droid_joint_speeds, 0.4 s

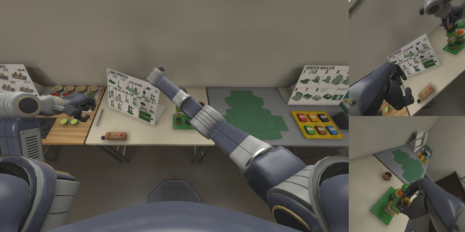R joints -25 61 -32 27 -5 -102 118, 584 -27 243, 0 0 -100, 15 -99 0, 23, tips 18 27 125, 24 64 125, 6 65 126, -10 40 62, -22 39 57. L joints 89 42 -61 117 55 -92 -8, 403 361 381, -1 -1 -100, -98 17 0, 12, tips 17 -28 106, 17 -66 108, 6 -43 74, -10 -41 66, -22 -39 60. Torso joints 821. Base. Head 0 58. Camera 104 5 847, 53 0 -85, 0 -100 0

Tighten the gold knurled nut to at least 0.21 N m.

[-0.01, 0.01, 0.00, -0.03, 0.00, 0.01, 0.01, 0.81, -0.005, 0.005, 0.000, 0.000, 0.000, 0.000, 0.000, -0.003, 0.002, 0.000, 0.000, 0.005, -0.001, -0.001, 0.005, 0.00, 0.00, 0.00, -0.01, 0.01, 0.00, -0.01, 0.87, 0.000, 0.000, 0.000, 0.000, 0.000, 0.000, 0.000, 0.000, 0.000, 0.000, 0.000, 0.000, 0.000, 0.000, 0.000, 0.000, 0.000, 0.000, 0.000, 0.00, 0.00]
